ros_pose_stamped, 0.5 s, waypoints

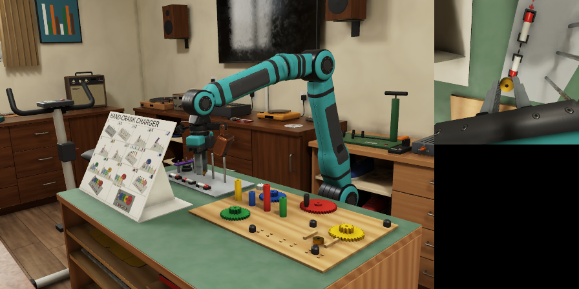R 755 -25 79, 0 1 -100, -87 -49 -1, 24. Camera 1467 1043 446, -58 -79 -22, -80 60 -4
pose: {position: {x: 0.7554, y: -0.0250, z: 0.0793}, orientation: {x: -0.864, y: 0.503, z: 0.002, w: 0.005}}
gripper: {position: 0.0240}

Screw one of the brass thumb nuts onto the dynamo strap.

pose: {position: {x: 0.7131, y: -0.2209, z: 0.0910}, orientation: {x: -0.915, y: 0.403, z: 0.002, w: -0.002}}
gripper: {position: 0.0003}
